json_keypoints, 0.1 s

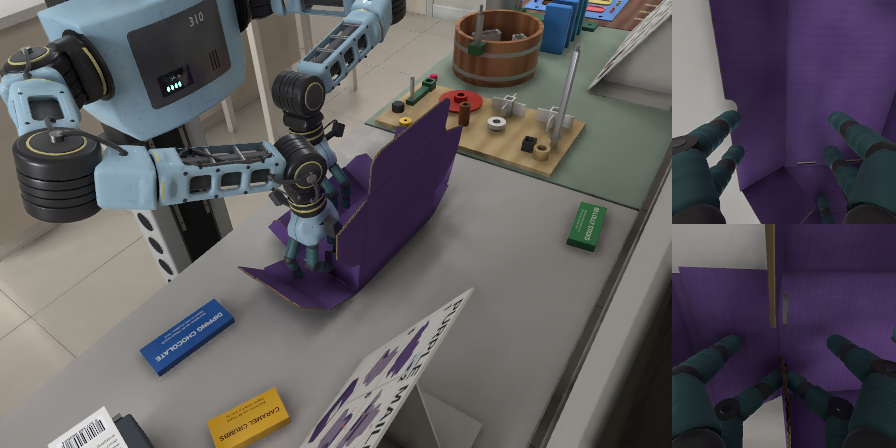R 466 -77 841, 1 9 -100, 4 100 9, 75, tips 18 -46 131, 19 46 131, -19 7 128, -19 -7 128. L 385 23 870, 8 0 -100, 100 -4 8, 77, tips 18 47 131, 19 -46 131, -19 -47 131, -19 47 131. Base. Camera 903 -520 1486, -49 55 -67, 79 61 -8
{"right": {"points": [464.6, -87.3, 960.0, 463.8, -123.9, 836.3, 467.3, -29.3, 844.8], "thumb": [18.4, -45.6, 131.2], "index": [18.6, 45.6, 130.9], "middle": [-18.6, 6.7, 128.5], "ring": [-18.6, -7.4, 128.4]}, "left": {"points": [375.2, 23.7, 990.0, 433.3, 21.1, 874.3, 336.4, 25.1, 866.4], "thumb": [18.4, 47.3, 131.4], "index": [18.6, -46.2, 131.4], "middle": [-18.6, -46.6, 131.5], "ring": [-18.6, 46.5, 131.4]}, "base": [0.0, 0.0, 0.000]}

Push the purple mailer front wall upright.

{"right": {"points": [465.5, -87.4, 957.2, 463.9, -124.3, 833.5, 467.4, -29.2, 842.0], "thumb": [18.4, -45.1, 131.3], "index": [18.6, 46.0, 130.9], "middle": [-18.6, -4.8, 122.9], "ring": [-18.6, 3.8, 123.2]}, "left": {"points": [288.7, 15.2, 991.2, 352.5, 12.1, 877.9, 252.8, 16.1, 866.2], "thumb": [18.4, 48.9, 131.1], "index": [18.6, -47.9, 131.2], "middle": [-18.6, -48.3, 131.3], "ring": [-18.6, 48.2, 131.2]}, "base": [0.1, 0.0, 0.000]}
